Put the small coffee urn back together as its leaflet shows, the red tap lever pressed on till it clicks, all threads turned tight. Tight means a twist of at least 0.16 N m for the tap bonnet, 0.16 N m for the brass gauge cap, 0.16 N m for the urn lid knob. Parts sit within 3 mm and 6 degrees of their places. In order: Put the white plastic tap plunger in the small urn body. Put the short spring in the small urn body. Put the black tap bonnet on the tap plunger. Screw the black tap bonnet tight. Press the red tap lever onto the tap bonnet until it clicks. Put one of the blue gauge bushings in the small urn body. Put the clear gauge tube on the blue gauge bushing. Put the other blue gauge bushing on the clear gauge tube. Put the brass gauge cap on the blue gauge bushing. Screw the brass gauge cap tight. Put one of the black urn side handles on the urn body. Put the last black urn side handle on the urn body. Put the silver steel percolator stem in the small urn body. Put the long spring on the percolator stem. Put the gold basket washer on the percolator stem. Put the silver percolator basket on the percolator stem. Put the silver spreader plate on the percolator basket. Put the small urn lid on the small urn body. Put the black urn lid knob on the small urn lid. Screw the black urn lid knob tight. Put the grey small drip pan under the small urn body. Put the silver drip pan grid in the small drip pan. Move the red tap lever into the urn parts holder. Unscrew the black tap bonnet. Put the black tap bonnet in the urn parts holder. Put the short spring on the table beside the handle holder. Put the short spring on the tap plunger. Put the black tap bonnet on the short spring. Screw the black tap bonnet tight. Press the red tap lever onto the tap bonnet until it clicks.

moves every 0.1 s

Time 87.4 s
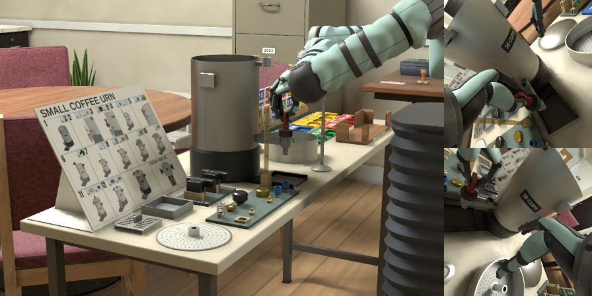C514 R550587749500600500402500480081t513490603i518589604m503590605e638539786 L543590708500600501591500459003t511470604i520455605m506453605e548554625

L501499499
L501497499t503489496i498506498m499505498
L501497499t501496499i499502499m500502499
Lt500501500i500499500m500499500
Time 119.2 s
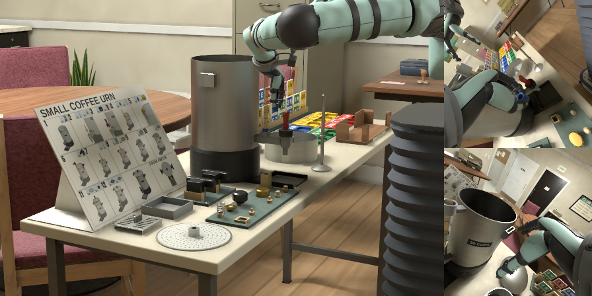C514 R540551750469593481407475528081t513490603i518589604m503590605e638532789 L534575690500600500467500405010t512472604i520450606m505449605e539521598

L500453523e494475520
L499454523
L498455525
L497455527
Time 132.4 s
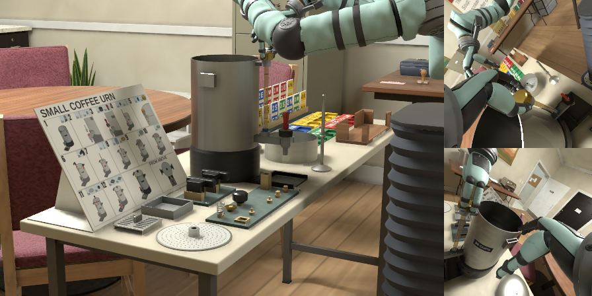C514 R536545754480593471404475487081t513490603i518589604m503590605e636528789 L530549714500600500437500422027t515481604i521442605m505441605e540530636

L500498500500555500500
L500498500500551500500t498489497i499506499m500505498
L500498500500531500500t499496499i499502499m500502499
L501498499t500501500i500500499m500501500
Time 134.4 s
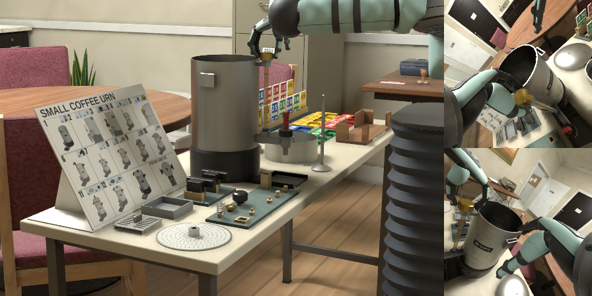C514 R536545754480593471404475487081t513490603i518589604m503590605e636528789 L530549714501600500595499469034t513484604i520438605m505438605e537516634

L501498499499468501500t500499500i500505500m500505500
L501499499499491501500t501501500i500505500m500499500e502497507
L501499498500520499500i500505500
L501499498500543499500t501494499i499501499m500502499
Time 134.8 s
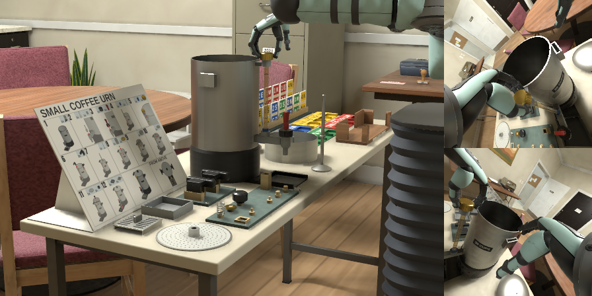C514 R536545754480593470404475487081t513490603i518589604m503590605e636528789 L530549715500600500598500483031t513484604i521442606m506439605e538514637

R501498497500500500500 L501499497500553500500t501488498i499504499m500507499
L501499497500555500500t501483496i499507498m499509498
L501499498500555500500i499509498
L500499498501555500500t499485497i499510498m499508498
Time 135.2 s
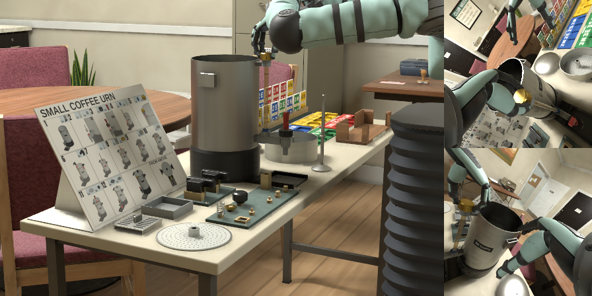C514 R536545754480593470404475487081t513490603i518589604m503590605e636528789 L530549715500600498555499416028t515481604i520441605m505441605e537528625

L500499498501556500500e504519497
L499499498501555500500t498486497
L499499499500555499500m500508497
L499499499500555499500
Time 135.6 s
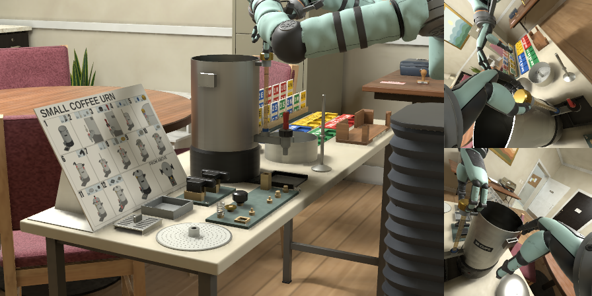C514 R536545754480593470404475487081t513490603i518589604m503590605e636528789 L530549714499600499474499403028t514481604i520441605m505441605e539532628

L500499499501555499500e505489538
L500499499501555499500
L500499499500555500500
L500498499500551500500t498489497i499507498m500506498
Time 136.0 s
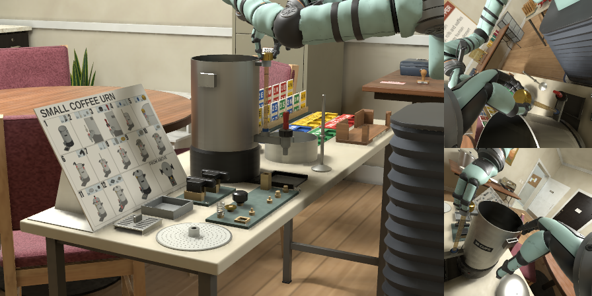C514 R536545754480593470404475487081t513490603i518589604m503590605e636528789 L530549714500600500411500455027t514481604i520441605m505441605e542524645

L500498500500531500500t500496499i500502499m500502499
Lt500501500i500499500m500499500
Lt500501500i500499500m500499500
L501497498500496500500t499502500i500499500m500498500
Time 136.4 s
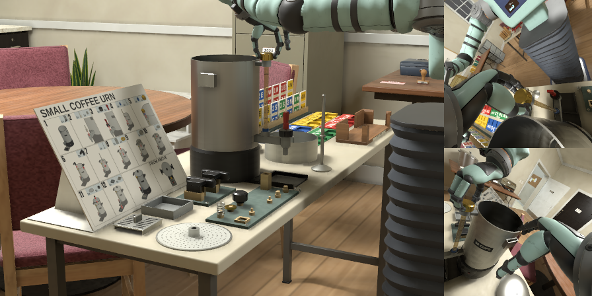C514 R536545754480593470404475487081t513490603i518589604m503590605e636528789 L530549715500600500402500480031t514482604i521439606m505439605e544519653

L501498498500477500500t500502500i500498500m500498500
L501498499500457500500t500504500i500497500m500496500
L501498498501448500500t500503500i500496500m500498500e490530456
L501498497501445500500t499502500m500498500
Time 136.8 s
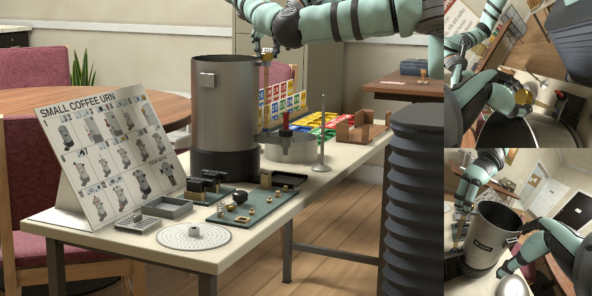C514 R536545754480593470404475487081t513490603i518589604m503590605e636528789 L530549715499600499427499432037t514486604i521436606m505436605e540528639

L501498498501445500500i499499500
L501499499501446500500
L501499499501447500500e498503477
L501498499501447500500
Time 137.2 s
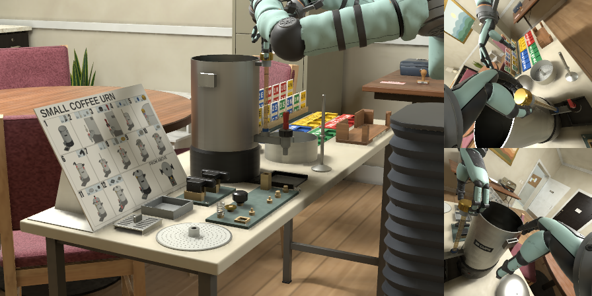C514 R536545754480593470404475487081t513490603i518589604m503590605e636528789 L530549714500600499501499400039t513486604i520435605m505435605e538531624

L501499500501446500500
L502499500501446500500
L502498500501446500500e499480520
L501498500500447500500t499497500i500503500m500503500
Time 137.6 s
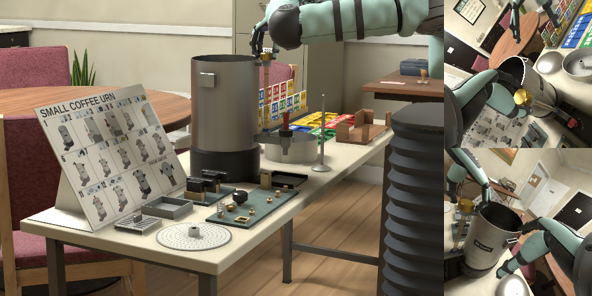C514 R536545754480593470404475487081t513490603i518589604m503590605e636528789 L530549714501600500575499433039t513486604i520435605m505435605e537523627

L501498500500447501500t499495500i500505500m500505500
L501498499499450501500i500505500
L501498499499468501500t500496500i500505500m500505500
L501498499500487500500t501501500i500506500m500505500
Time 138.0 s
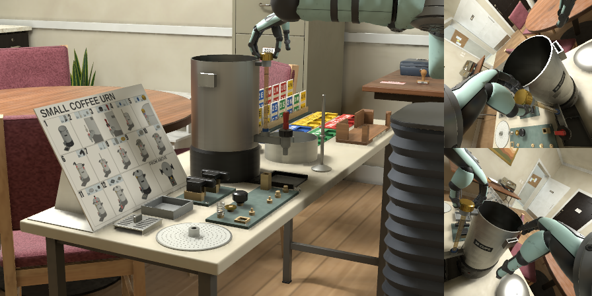C514 R536545754480593470404475487081t513490603i518589604m503590605e636528789 L530549715500600500600500495031t512483604i520440606m505440605e539510640

Li500503500m501500500
Lt501494499i500503499m500502499
Lt501486497i499504498m500505498
hold
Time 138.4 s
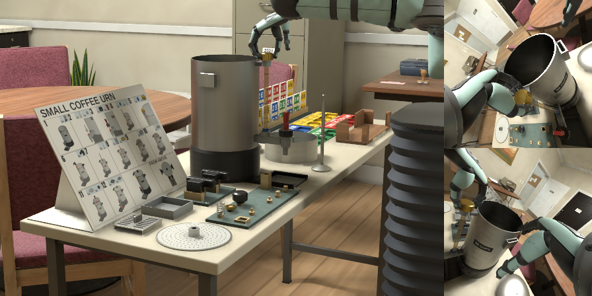C514 R536545754480593470404475487081t513490603i518589604m503590605e636528789 L530549715500600500600500498029t513483604i520442605m505441605e539509640

R501498499 Lt500490498i499504499m500504499
Lt501490498i499506499m500505499
Lt501489498
Lm500505498
hold
Lt501488498m500505498
hold
L501498498
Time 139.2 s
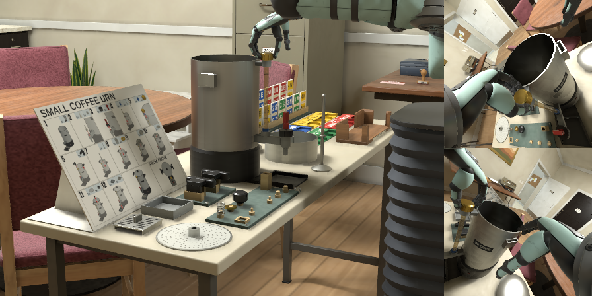C514 R536545754480593470404475487081t513490603i518589604m503590605e636528789 L530549715500600500600500498028t513482604i520441605m505441605e539509640

L501498498500512500500t501487497i499507498m500506498
L501499498500535500500
L501499498500550500500t500487497
L501499497500554500500t500485496i499508498m500507498
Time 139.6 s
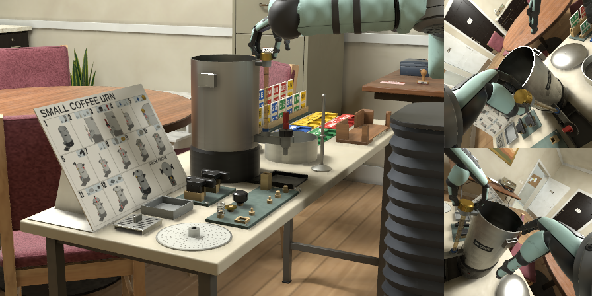C514 R536545754480593470404475487081t513490603i518589604m503590605e636528789 L530549714501600499583499445028t513481604i520441605m505441605e537519631

L501499498501554500500
L501499498501554500500e503527482
L500498498501554500500
L500499498500555500500
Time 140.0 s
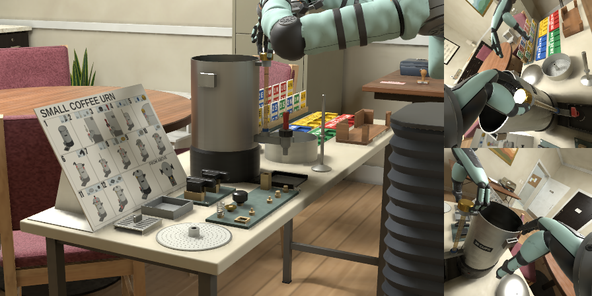C514 R536545754480593470404475487081t513490603i518589604m503590605e636527789 L530549714499600499515499401027t513480604i520441605m505440605e538530623

L500499498500555500500e503508516
L500498499500554499500
L501498499500554499500
L501498498500555499500
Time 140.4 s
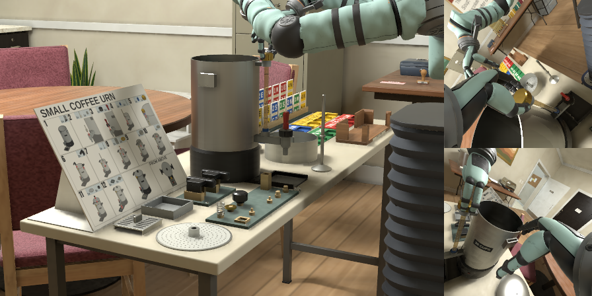C514 R536545754480593470404475487081t513490603i518589604m503590605e636528789 L530549714500600500437500422027t513480604i520440605m505440605e539530632

L501498498500555499500
L501498499500554500500t500487497i499510498m500509497
L501498499500542501500t500494499i499505499m500505499
L501497499500519501500t501500500i500499500m500500501
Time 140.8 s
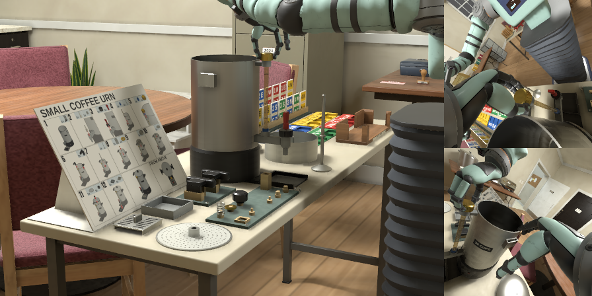C514 R536545754480593470404475487081t513490603i518589604m503590605e636528789 L530549715500600501402501480028t513481604i520440605m505440605e544519651

L501497498t500501500m500499500
L501498498499499501500t499501500i500498500m500498500
L501498498499486501500t499501500i500498500m500498499
L502498498499465500500t499502500i500497500m500497500
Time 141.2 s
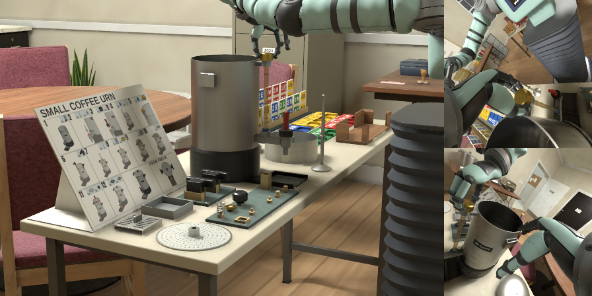C514 R536545754480593470404475487081t513490603i518589604m503590605e636528789 L530549715499600500406499465033t512483604i520438605m505438605e543520650

L501498497500451500500t500503500e488529458
L500498497501447500500m500498500
L500499498501446500500
L501499499501446500500
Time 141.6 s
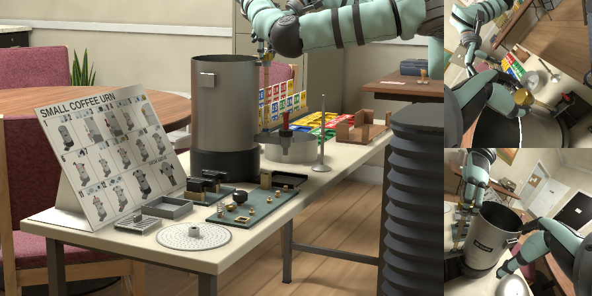C514 R536545754480593470404475487081t513490603i518589604m503590605e636528789 L530549714499600498461498408037t512485604i520436605m505435605e539530632

L502499499501446500500t500501500e498505472
L502499499501446500500
L502498500501446500500
L501498500501447500500e497485503
